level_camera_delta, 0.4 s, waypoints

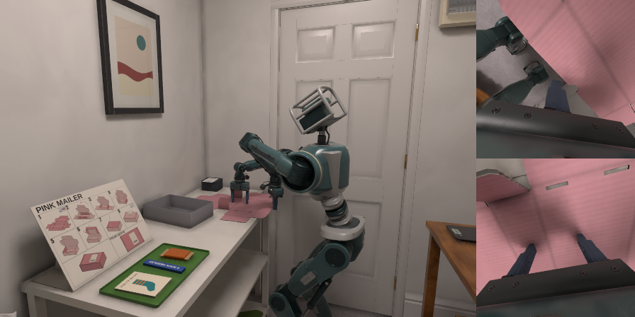R 8 559 1767, 0 100 0, 94 0 -33, 80. L 205 558 1639, -1 100 1, -26 -1 97, 0. Base. Camera 574, 0 17 99, 100 1 0

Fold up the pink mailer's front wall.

R500512500500500500500 L499506500500500500501 B500500500
